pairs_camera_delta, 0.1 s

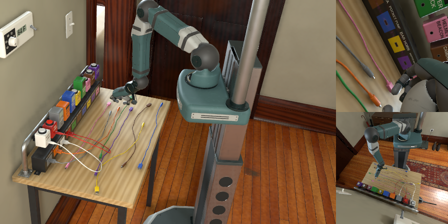R -245 -46 2131, 0 55 83, -96 -23 15, 12, tips 17 28 107, 17 66 108, 6 44 74. Base. Camera 1216, 11 -83 -55

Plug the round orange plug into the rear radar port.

position x=-12 y=+6 z=+23 rotation rx=+0.6 ry=+0.0 rz=+0.4 grip=+1 thumb thumb_x=+0 thumb_y=+0 thumb_z=+0 index index_x=+0 index_y=+0 index_z=+0 middle middle_x=+0 middle_y=-1 middle_z=+0 | base forward=+0 left=+0 turn_left=+0.0
